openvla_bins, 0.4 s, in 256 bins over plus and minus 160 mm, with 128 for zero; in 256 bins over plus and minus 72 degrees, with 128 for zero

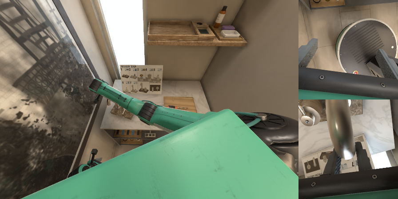R -291 -34 841, 13 23 96, -95 -25 19, 27. L -272 412 679, 25 29 92, 93 18 -31, 110. Base. Head -23 54. Camera 1622, 0 -58 -81

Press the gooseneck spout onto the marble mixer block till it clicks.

128 128 127 128 128 128 139 128 128 128 128 128 128 255 128 128 128 128 128
